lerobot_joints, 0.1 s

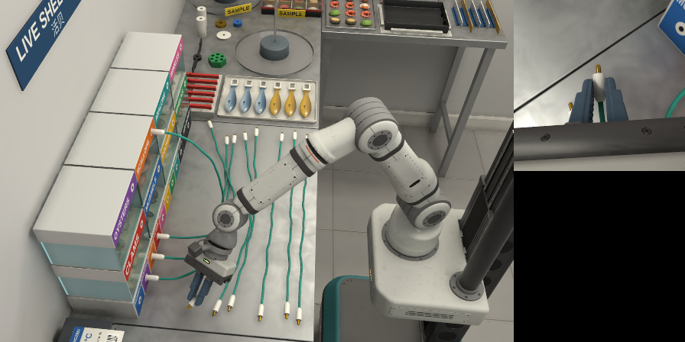R joints -23 28 100 51 29 -77, 625 332 55, 33 54 -77, 86 -51 0, 13. Torso joints 377. Base. Camera 423 950 1181, 6 -68 -73, -99 -10 1
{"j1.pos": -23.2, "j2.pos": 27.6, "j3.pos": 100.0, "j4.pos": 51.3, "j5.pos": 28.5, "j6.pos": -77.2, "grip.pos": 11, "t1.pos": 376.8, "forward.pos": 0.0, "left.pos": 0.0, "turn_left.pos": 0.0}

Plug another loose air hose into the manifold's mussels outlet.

{"j1.pos": -25.5, "j2.pos": 26.3, "j3.pos": 101.6, "j4.pos": 46.5, "j5.pos": 21.1, "j6.pos": -64.5, "grip.pos": 0, "t1.pos": 376.8, "forward.pos": 0.0, "left.pos": 0.0, "turn_left.pos": 0.0}
